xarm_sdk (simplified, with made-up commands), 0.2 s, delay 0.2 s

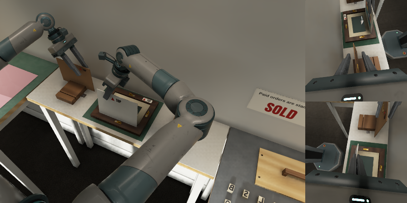R 618 38 142, -12 41 -91, 99 1 -12, 2. L 712 242 136, 0 -50 -87, -100 -1 0, 46. Base. Camera 89 -418 897, 59 27 -76, 43 -90 2
right.set_servo_cartesian([617.8, 37.5, 142.1, -172.3, -24.0, 87.4])
right.set_gripper_position(13)
left.set_servo_cartesian([711.8, 242.0, 136.3, 179.8, -30.1, -89.5])
left.set_gripper_position(303)
base.move(0.0, 0.0, 0.0)

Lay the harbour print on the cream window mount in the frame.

right.set_servo_cartesian([617.8, 38.3, 142.1, -172.3, -23.9, 87.5])
right.set_gripper_position(327)
left.set_servo_cartesian([711.3, 241.6, 136.0, 179.6, -30.1, -89.3])
left.set_gripper_position(0)
base.move(0.0, -0.1, 0.0)
